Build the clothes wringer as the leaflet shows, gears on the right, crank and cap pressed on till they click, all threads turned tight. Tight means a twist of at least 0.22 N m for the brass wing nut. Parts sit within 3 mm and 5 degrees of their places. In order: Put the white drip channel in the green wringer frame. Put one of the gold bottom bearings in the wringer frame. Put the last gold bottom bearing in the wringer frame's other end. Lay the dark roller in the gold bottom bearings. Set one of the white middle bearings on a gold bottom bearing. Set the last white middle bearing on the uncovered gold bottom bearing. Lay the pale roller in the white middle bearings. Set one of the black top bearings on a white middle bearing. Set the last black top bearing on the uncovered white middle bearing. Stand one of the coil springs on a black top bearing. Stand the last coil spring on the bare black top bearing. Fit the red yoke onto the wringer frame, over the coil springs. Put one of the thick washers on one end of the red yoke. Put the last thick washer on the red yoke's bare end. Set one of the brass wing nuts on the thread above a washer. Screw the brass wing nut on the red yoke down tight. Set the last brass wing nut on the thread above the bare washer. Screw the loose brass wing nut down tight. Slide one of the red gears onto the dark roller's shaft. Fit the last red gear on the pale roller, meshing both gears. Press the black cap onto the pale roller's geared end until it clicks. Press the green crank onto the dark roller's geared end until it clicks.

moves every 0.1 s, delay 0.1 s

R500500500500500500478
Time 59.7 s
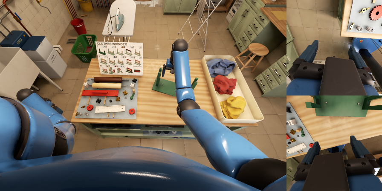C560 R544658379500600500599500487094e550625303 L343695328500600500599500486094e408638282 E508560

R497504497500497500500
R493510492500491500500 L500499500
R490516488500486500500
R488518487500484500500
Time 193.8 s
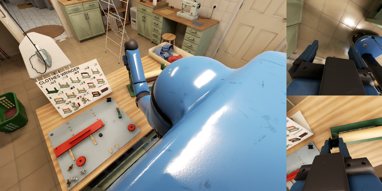C551 R473640430486593535593500537029e501628345 L344698135500600500557500582094e415640172 E445551

R500513499
R500509499500500500500
R500508499
hold
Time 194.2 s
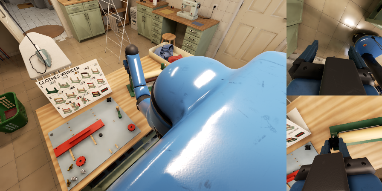C551 R473647430486593534593500538029e502630342 L344698135500600500557500582094e415640171 E445551

hold
hold
R500509500499500502500
R500519500499500503500
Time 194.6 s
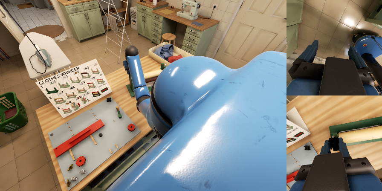C551 R473648430486593534593500538029e502631341 L344698135500600500557500582094e415640171 E445551

R500521500499500502500
R500518500
R499515500
R499512499
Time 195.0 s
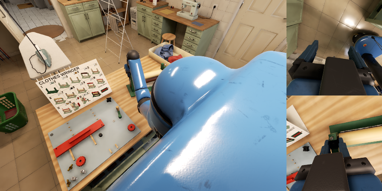C551 R473657430484593533593503538029e503633339 L344698135500600500557500582094e415640171 E445551

R500506499
hold
R499500500
hold
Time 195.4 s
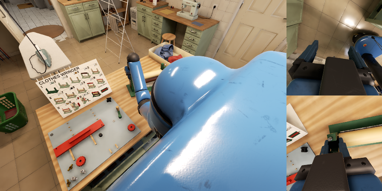C551 R473660429484593533593503538029e503634338 L344698135500600500557500582094e415640171 E445551

R499500500500500501510
R499499500500500501507
hold
hold
hold
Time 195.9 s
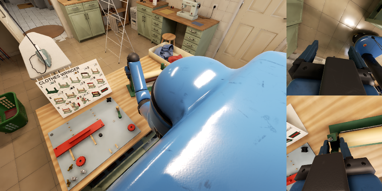C551 R473660430483593533593503538039e503634338 L344698135500600500557500582094e415640171 E445551

R501500500
hold
hold
hold
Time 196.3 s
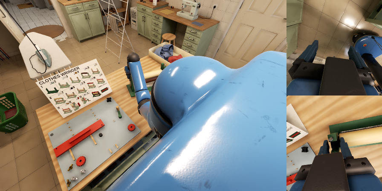C551 R473660430483593533593503538036e504634338 L344698135500600500557500582094e415640171 E445551

hold
hold
R503485494500500500508
R505470489
R505465487500499500500
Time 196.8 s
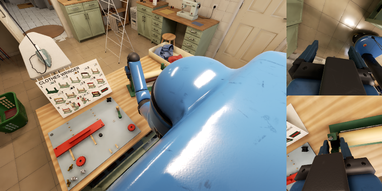C551 R474658428483593533593503538036e504634338 L344698135500600500557500582094e416640171 E445551

R503468487500497500500
R494479488500491500500
R484491488500485499500
R479498489500483499500
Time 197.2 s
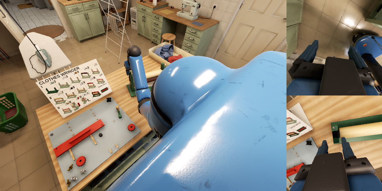C551 R474645423481593533590503544044e503633339 L344698135500600500557500582094e415640172 E445551

R479500490500482500500
R479500489500481500500
R479501489500482500500
R479503489500482500500
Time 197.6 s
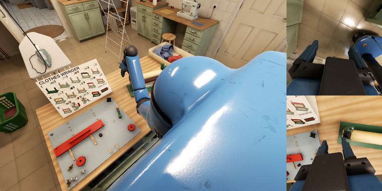C551 R464644418473593526574502567044e501633339 L344698135500600500557500582094e415640171 E445551

R479506489500482500500
R479510489501482500500
R479513489501482500500
R479515489500482500500
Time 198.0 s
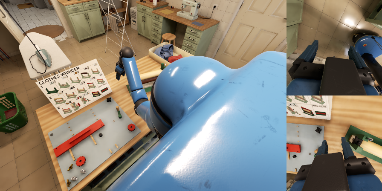C551 R455647413467593519553501585044e499633338 L344698135500600500557500582094e415640171 E445551

R480518489500482500500
R480522489500482500500
R480525488501482500500
R480527488501482500500
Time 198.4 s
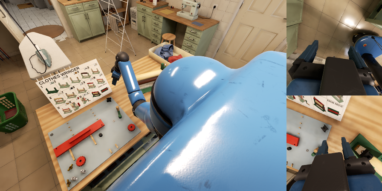C551 R445655408464593509527501596044e496633336 L344698135500600500557500582094e415640171 E445551

R480529489500482500500
R480529489500482500500
R481528489501482500500
R484524491501485500500
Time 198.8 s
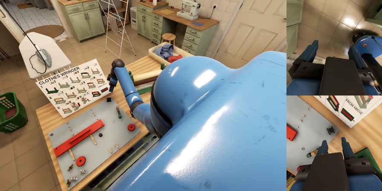C551 R436668403463593499499501600044e493634334 L344698135500600500557500582094e415640171 E445551

R488519493501489500500
R493510495500493500500
R498502498500498500500
hold
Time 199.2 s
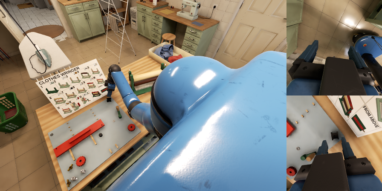C551 R431677399464593493480500598044e491632334 L344698135500600500557500582094e415640171 E445551

hold
R496515500
R491530500
R491531499
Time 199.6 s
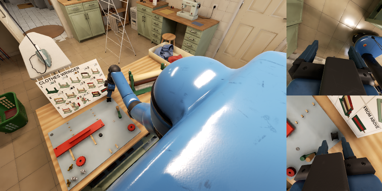C551 R430680400464593493480500598044e490633334 L344698135500600500557500582094e415640172 E445551

R494526499500500501500
R497521499
R499517500
R500509500
